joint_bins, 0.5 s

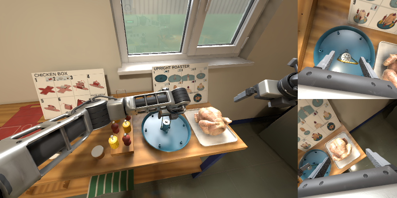R joints 45 73 -32 117 -115 86 42, 465 -371 283, 49 -7 -87, -14 -99 0, 110. L joints 65 -1 -80 76 -139 93 88, 493 -51 121, 36 10 -93, 26 -97 0, 76. Torso joints 476. Base. Head 6 41. Camera 124 9 557, 75 8 -66, 11 -99 0

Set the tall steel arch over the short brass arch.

128 128 128 128 128 128 128 255 130 128 130 134 131 135 130 195 128 128 128 128 128 128
